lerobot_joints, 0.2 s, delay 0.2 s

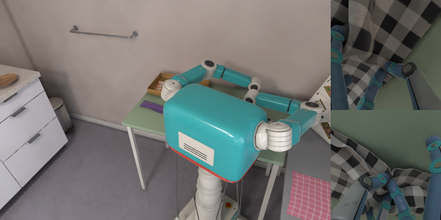R joints 77 26 -78 106 71 -85 6, 372 -21 45, 9 2 -100, 1 100 2, 0, tips 0 -3 123, 75 0 122, 0 8 124, -75 0 122. L joints 88 20 -91 72 96 -72 -17, 478 19 33, -5 -2 -100, -9 100 -2, 0, tips 0 6 123, 75 0 122, 0 -7 123, -76 0 122. Torso joints 421. Base. Camera -736 -462 1095, 55 56 -62, 66 -75 -9
{"right_j1.pos": 76.6, "right_j2.pos": 25.5, "right_j3.pos": -78.0, "right_j4.pos": 106.1, "right_j5.pos": 71.2, "right_j6.pos": -85.3, "right_j7.pos": 6.3, "right_grip.pos": 0, "right_thumb_x.pos": 0.0, "right_thumb_y.pos": -2.7, "right_thumb_z.pos": 122.8, "right_index_x.pos": 75.0, "right_index_y.pos": 0.0, "right_index_z.pos": 121.9, "right_middle_x.pos": 0.0, "right_middle_y.pos": 8.4, "right_middle_z.pos": 123.6, "right_ring_x.pos": -75.2, "right_ring_y.pos": 0.0, "right_ring_z.pos": 122.1, "left_j1.pos": 88.3, "left_j2.pos": 20.3, "left_j3.pos": -90.6, "left_j4.pos": 72.1, "left_j5.pos": 96.3, "left_j6.pos": -72.1, "left_j7.pos": -17.0, "left_grip.pos": 0, "left_thumb_x.pos": 0.0, "left_thumb_y.pos": 6.5, "left_thumb_z.pos": 123.1, "left_index_x.pos": 75.5, "left_index_y.pos": 0.0, "left_index_z.pos": 121.8, "left_middle_x.pos": 0.0, "left_middle_y.pos": -6.8, "left_middle_z.pos": 123.1, "left_ring_x.pos": -75.6, "left_ring_y.pos": 0.0, "left_ring_z.pos": 121.6, "t1.pos": 421.1, "forward.pos": 0.0, "left.pos": 0.0, "turn_left.pos": 0.0}

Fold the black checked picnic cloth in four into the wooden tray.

{"right_j1.pos": 77.8, "right_j2.pos": 26.4, "right_j3.pos": -76.6, "right_j4.pos": 107.8, "right_j5.pos": 72.4, "right_j6.pos": -86.4, "right_j7.pos": 7.0, "right_grip.pos": 0, "right_thumb_x.pos": 0.0, "right_thumb_y.pos": 19.3, "right_thumb_z.pos": 106.6, "right_index_x.pos": 75.9, "right_index_y.pos": 0.0, "right_index_z.pos": 122.1, "right_middle_x.pos": 0.0, "right_middle_y.pos": -23.6, "right_middle_z.pos": 98.4, "right_ring_x.pos": -75.1, "right_ring_y.pos": 0.0, "right_ring_z.pos": 122.2, "left_j1.pos": 89.6, "left_j2.pos": 20.8, "left_j3.pos": -88.5, "left_j4.pos": 70.9, "left_j5.pos": 99.2, "left_j6.pos": -75.3, "left_j7.pos": -17.1, "left_grip.pos": 0, "left_thumb_x.pos": 0.0, "left_thumb_y.pos": -15.4, "left_thumb_z.pos": 107.3, "left_index_x.pos": 75.4, "left_index_y.pos": 0.0, "left_index_z.pos": 121.9, "left_middle_x.pos": 0.0, "left_middle_y.pos": 24.4, "left_middle_z.pos": 97.5, "left_ring_x.pos": -75.3, "left_ring_y.pos": 0.0, "left_ring_z.pos": 121.7, "t1.pos": 421.1, "forward.pos": 0.0, "left.pos": 0.0, "turn_left.pos": 0.0}
